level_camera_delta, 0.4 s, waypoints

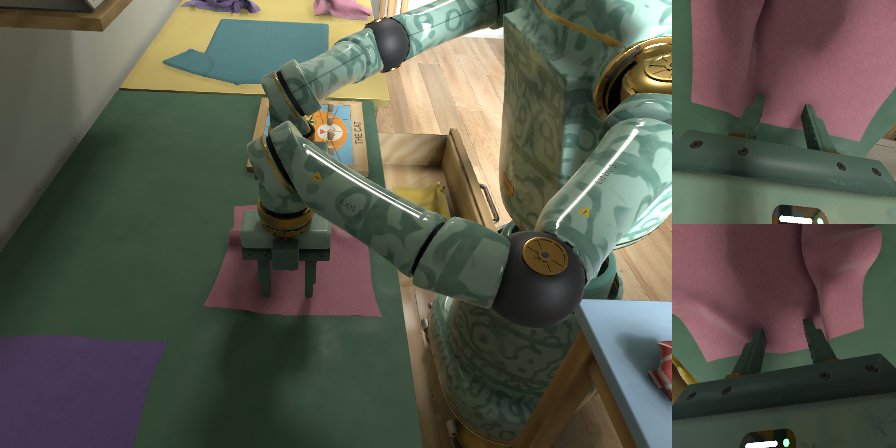R -47 531 657, -1 100 0, -100 -1 -2, 48. L -40 530 482, 0 100 -1, 100 0 3, 48. Base. Camera 1307, 3 65 76, 100 -5 0

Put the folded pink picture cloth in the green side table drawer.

R500504500 L500505500 B500500500
